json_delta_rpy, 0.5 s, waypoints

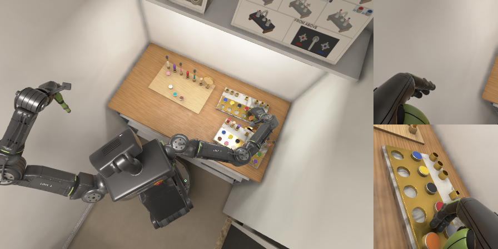R 35 -754 43, 1 0 -100, 97 -22 1, 41, tips 15 19 124, 24 73 125, 6 75 125, -10 42 59, -22 41 54. L 399 128 535, 0 0 -100, -100 0 0, 96, tips 15 12 123, 21 -106 124, 4 -106 125, -13 -107 122, -28 -104 102. Base. Camera -180 -152 1304, 28 -15 -95, -48 -88 0

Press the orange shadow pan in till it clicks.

{"right": {"position": {"x": -18.7, "y": 3.3, "z": 16.0}, "rotation": {"roll": 0.9, "pitch": 3.9, "yaw": 0.5}, "grip": 0.43, "thumb": {"thumb_x": 0.1, "thumb_y": 0.2, "thumb_z": 0.1}, "index": {"index_x": 0.0, "index_y": 1.0, "index_z": 1.0}, "middle": {"middle_x": 0.0, "middle_y": 0.5, "middle_z": -0.2}, "ring": {"ring_x": 0.3, "ring_y": -2.2, "ring_z": 7.2}, "little": {"little_x": 0.6, "little_y": -1.5, "little_z": 5.7}}, "left": {"position": {"x": 0.3, "y": 0.3, "z": -0.1}, "rotation": {"roll": 0.1, "pitch": 0.1, "yaw": 0.3}}, "base": {"forward": 0.1, "left": 0.0, "turn_left": 0.0}}
